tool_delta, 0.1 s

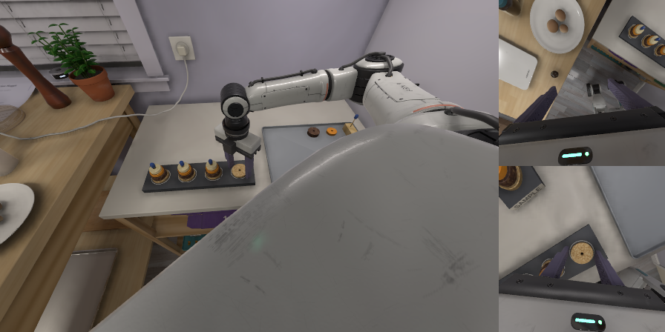R -33 482 350, 0 100 0, 82 0 -58, 64. L -419 199 30, 0 100 0, 74 0 67, 128. Base. Head -42 53. Camera 516, 0 80 60, 100 0 0

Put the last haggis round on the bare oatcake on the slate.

R501501489500500500500 B500500500 E501500
